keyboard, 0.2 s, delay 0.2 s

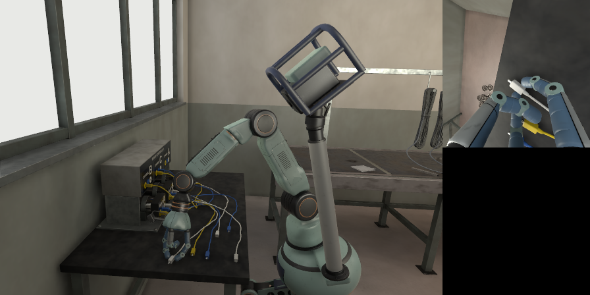R -152 581 808, -13 91 -39, 29 41 86, 28, tips 0 28 102, 17 9 147, -17 10 146. Base. Camera 599, 1 24 97, 100 -3 0

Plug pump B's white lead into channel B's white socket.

> x24 index -9 -4 -5 middle 6 -3 -1
